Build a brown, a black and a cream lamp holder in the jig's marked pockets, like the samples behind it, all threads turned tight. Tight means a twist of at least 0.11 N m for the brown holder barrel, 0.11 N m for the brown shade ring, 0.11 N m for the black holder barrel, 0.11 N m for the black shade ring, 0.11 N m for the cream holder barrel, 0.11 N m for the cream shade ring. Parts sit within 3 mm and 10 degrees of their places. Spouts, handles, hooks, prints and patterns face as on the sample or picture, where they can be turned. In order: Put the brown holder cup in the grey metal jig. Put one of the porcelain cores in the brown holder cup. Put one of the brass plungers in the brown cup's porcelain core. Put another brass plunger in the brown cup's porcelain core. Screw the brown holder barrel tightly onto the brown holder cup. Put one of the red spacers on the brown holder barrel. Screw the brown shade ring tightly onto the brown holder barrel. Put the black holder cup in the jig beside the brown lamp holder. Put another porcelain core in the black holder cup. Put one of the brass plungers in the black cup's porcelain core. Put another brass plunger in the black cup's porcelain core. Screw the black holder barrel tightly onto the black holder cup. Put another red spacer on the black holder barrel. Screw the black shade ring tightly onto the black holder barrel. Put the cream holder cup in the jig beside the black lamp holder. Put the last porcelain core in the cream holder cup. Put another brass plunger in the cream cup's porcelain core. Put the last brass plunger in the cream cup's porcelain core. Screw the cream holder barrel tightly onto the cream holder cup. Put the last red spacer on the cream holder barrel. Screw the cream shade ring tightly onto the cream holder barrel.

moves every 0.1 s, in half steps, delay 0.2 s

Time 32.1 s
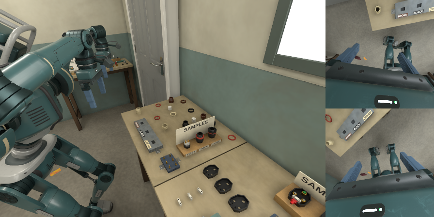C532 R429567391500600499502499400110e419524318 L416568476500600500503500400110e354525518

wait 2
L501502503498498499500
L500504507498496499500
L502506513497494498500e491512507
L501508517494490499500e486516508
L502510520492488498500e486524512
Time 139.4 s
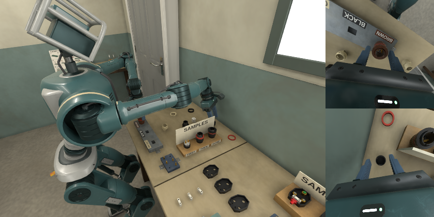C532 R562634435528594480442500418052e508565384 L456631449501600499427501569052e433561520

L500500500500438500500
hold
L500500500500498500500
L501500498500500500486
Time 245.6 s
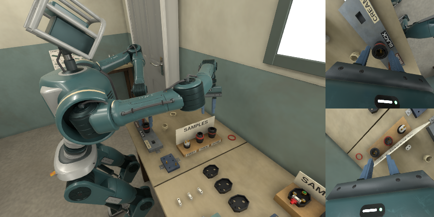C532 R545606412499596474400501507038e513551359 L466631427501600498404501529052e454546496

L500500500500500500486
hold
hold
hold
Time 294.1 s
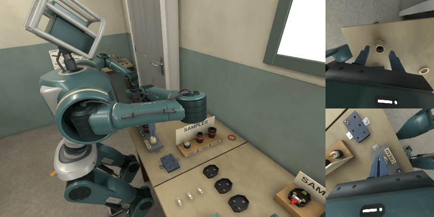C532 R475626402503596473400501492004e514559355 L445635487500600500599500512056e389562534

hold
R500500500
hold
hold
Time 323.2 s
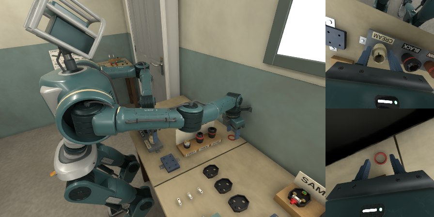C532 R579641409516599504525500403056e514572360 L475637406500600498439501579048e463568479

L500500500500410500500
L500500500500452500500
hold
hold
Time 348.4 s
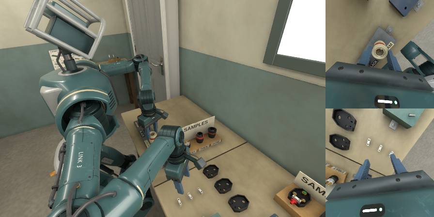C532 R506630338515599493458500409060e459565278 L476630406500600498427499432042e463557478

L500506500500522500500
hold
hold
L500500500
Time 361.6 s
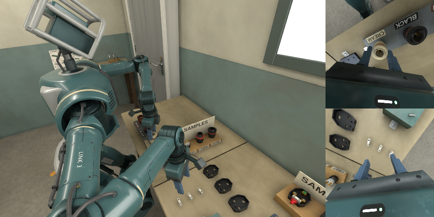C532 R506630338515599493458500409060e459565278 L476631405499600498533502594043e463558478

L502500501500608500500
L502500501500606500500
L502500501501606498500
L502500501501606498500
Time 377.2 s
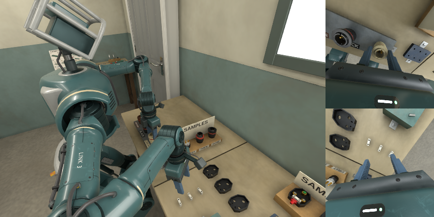C532 R506629338515599493458500409060e459565278 L475632406500600499549499413043e463559478

L500500500498556499500
L500500500500556500500
L500500500500556500500
L500500500500546500506
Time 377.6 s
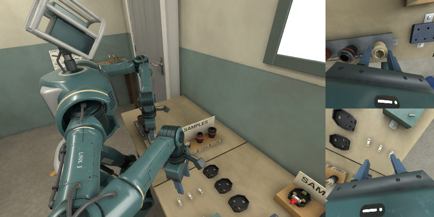C532 R506630338515599493458500409060e459565278 L476632406500600499504499400042e463559478

L500500500500526500500
hold
hold
hold
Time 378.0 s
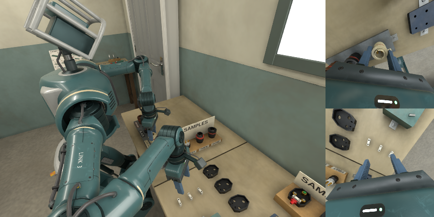C532 R506630338515599493458500409060e459565278 L476632406500600499478499402044e463559478

hold
L499500502500502500511
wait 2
L500500500
L500492500500500500516
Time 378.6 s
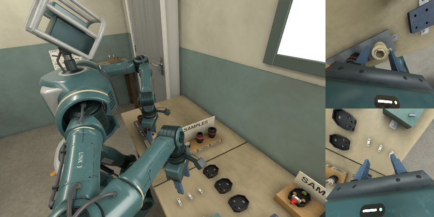C532 R506630338515599493458500409060e459565278 L476632406500600499477499403054e463559478

L500474500
L495454509
L487436530
L478426550
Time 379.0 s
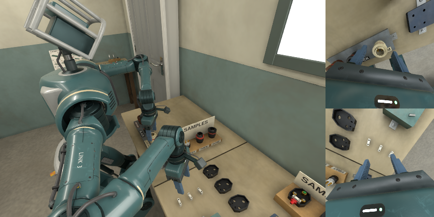C532 R506630338515599493458500409060e459565278 L475628406500600499477499403070e463557478

L473424558
L473432558
L476444553
L478458545e467474543
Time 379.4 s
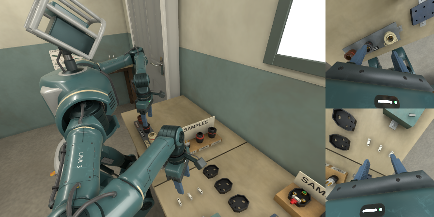C532 R506630338515599493458500409060e459565278 L471612417501600498477498403070e458549489

L483478532e477482528
L491494520
hold
hold
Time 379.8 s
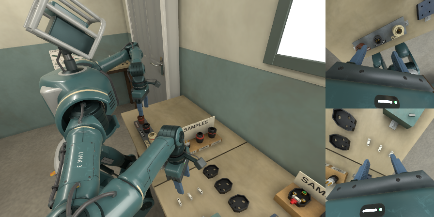C532 R506630338515599493458500409060e459565278 L467605425501600498477498403070e451543499

hold
L500500500
hold
hold
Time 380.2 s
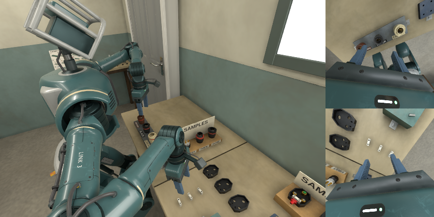C532 R506630338515599493458500409060e459565278 L466605426500600498477498403070e450543500

hold
hold
hold
hold
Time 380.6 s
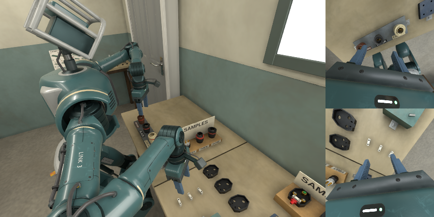C532 R506630338515599493458500409060e459565278 L466605426500600498477498403070e450543500

hold
hold
hold
hold
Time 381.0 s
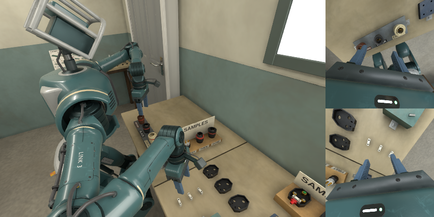C532 R506630338515599493458500409060e459565278 L466605426500600498477498403070e450543500

done
